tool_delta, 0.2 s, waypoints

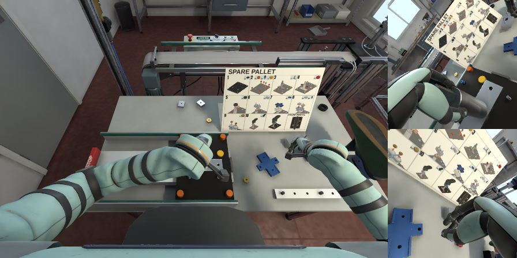R 378 599 296, 0 100 0, 34 0 94, 4, tips 13 31 104, 20 48 105, 5 47 106. L 30 485 238, 0 100 1, -28 1 -96, 31, tips 12 -17 104, 18 -60 105, 4 -60 105. Base. Head 0 54. Camera 717, 0 82 57, 100 0 0

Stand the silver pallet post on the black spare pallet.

R500500500500500500499t500500500i499499500m500500500 L516513528499500503485t502480494i499513497m501508497 B500500500
